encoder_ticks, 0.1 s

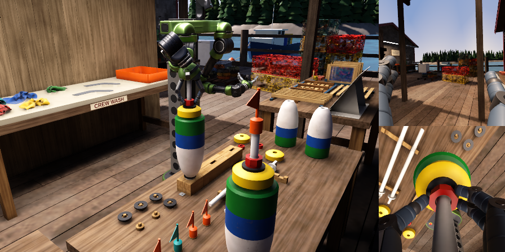R joints 56 81 35 44 -112 104, 533 -757 423, 0 0 -100, -78 -63 0, 36, tips 0 -26 146, 12 27 146, -12 27 147. L joints 0 -42 135 -102 -74 160, 178 440 312, -39 84 38, 88 46 -12, 126, tips 0 75 145, 12 -74 147, -12 -74 147. Torso joints 518. Base. Camera 1255 -1664 726, -59 73 -34, 78 62 -1
2680,2964,2444,2543,775,3230,36,0,-26,146,12,27,146,-12,27,147,2050,1574,3580,887,1207,3872,126,0,75,145,12,-74,147,-12,-74,147,518,0,0,2048

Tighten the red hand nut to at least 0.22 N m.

2679,2912,2557,2523,819,3377,33,0,-27,146,12,22,147,-12,27,146,2049,1573,3581,888,1207,3871,126,0,75,145,12,-74,147,-12,-74,147,518,0,0,2048
